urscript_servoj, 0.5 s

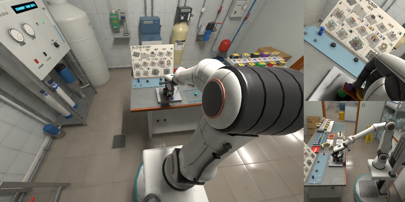R joints 10 1 126 24 16 -39, 599 -47 86, 7 -1 -100, 100 1 7, 16, tips 24 40 155, 24 93 157, 9 62 105, -14 57 94, -31 56 85. Torso joints 459. Base. Camera 17 148 671, 63 -7 -77, -11 -99 0
servoj([0.1741, 0.0107, 2.2062, 0.4126, 0.2844, -0.6855])
rq_move(225)
set_thumb([0.024, 0.040, 0.155])
set_index([0.024, 0.093, 0.157])
set_middle([0.009, 0.062, 0.105])
set_ring([-0.014, 0.057, 0.094])
set_little([-0.031, 0.056, 0.085])
set_torso([0.459])
set_base([0.000, 0.000, 0.0000])

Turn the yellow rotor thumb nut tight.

servoj([0.2614, 0.0834, 2.1230, 0.5369, 0.3426, -0.8976])
rq_move(226)
set_thumb([0.025, 0.040, 0.155])
set_index([0.024, 0.092, 0.156])
set_little([-0.030, 0.056, 0.084])
set_base([0.000, 0.000, 0.0003])
